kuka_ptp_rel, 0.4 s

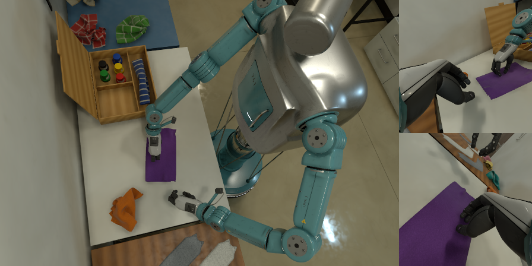R joints 48 -10 -50 15 78 -42 -81, 482 19 18, 1 0 -100, 24 97 0, 18, tips 15 29 124, 21 63 125, 4 60 125. L joints 40 62 -83 94 42 2 54, 423 236 122, 4 -52 -85, -96 21 -18, 20, tips 15 -29 124, 21 -65 125, 4 -64 125. Torso joints 432. Base. Camera 531 404 1275, -20 -33 -92, -96 23 12

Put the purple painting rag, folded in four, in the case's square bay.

R: PTP_REL {A1 0.03, A2 -0.04, A3 0.03, A4 -0.10, A5 0.04, A6 -0.01, A7 -0.08}
R: GRIP(5.3)
R: SET_thumb({thumb_x 0.3, thumb_y 4.4, thumb_z 0.0})
R: SET_index({index_x 0.0, index_y -5.6, index_z 0.1})
R: SET_middle({middle_x 0.0, middle_y -5.9, middle_z 0.1})
